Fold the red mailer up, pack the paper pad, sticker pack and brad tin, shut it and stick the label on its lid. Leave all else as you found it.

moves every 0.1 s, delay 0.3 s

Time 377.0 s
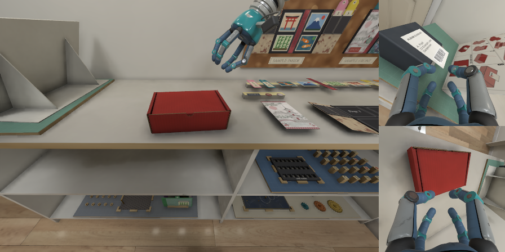C538 R524517355443582495436460566040t500473623i527500623m500527623r473500623e594479296 L319535328491537592509408538037t500525623i525500623m500475623r475500623e356462241 E500538

L499499515
L499499514
L499498507
hold
L500499499
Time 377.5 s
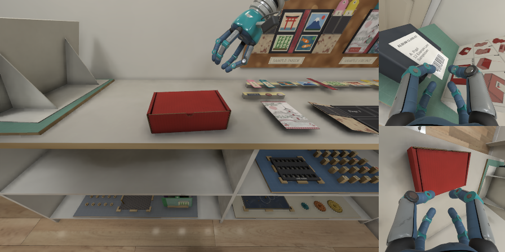C538 R524517355443582495436460566040t500473623i527500623m500527623r473500623e594479296 L317536336491537592508408538037t500525623i525500623m500475623r475500623e357467247 E500538

Lt500496500i496500500m500504500r504500500
Lt500495500i495500500m500505500r505500500
Lt500495500i495500500m500505500r505500500
Lt500495500i495500500m500505500r505500500
Lt500495500i495500500m500505500r505500500
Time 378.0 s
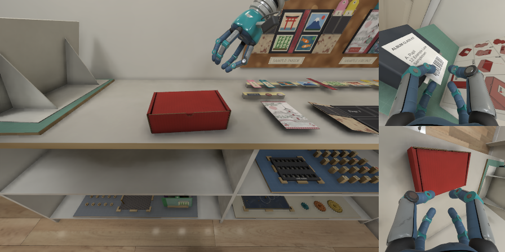C538 R524517355443582495436460566040t500473623i527500623m500527623r473500623e594479296 L317536338491537592508408538035t500524623i524500623m500476623r475500623e358468248 E500538

Lt500495500i495500500m500505500r505500500
Lt500495500i495500500m500505500r505500500
Lt500495500i495500500m500505500r505500500
L500498499t500495500i495500500m500505500r505500500
Lt500495500i494500500m500506500r505500500
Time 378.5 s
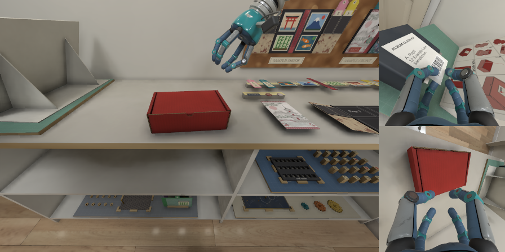C538 R524518355443582495436460566040t500473623i527500623m500527623r473500623e594479296 L317536338491537592508408538020t500516623i517500623m500483623r483500623e358468248 E500538

Lt500495500i494500500m500506500r506500500
Lt500495500i494500500m500506500r506500500
Lt500495500i493500499m500503499r501500499
Lt500498499i494500497m500506497r506500497
Lt500497497i493500495m500508495r508500495
